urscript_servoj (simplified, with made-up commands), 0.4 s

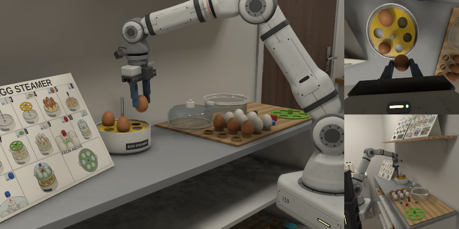R joints 43 28 80 -5 75 21, 469 -405 162, -9 -4 -100, -88 -46 9, 42. Torso joints 433. Base. Camera 998 974 477, -41 -88 -24, -91 42 0
servoj([0.7471, 0.4839, 1.3922, -0.0899, 1.3034, 0.3656])
rq_move(157)
set_torso([0.433])
set_base([0.000, 0.000, 0.0000])

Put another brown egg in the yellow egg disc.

servoj([0.6958, 0.7326, 1.0115, -0.0757, 1.4492, 0.5797])
rq_move(168)
set_base([0.000, 0.000, -0.0004])
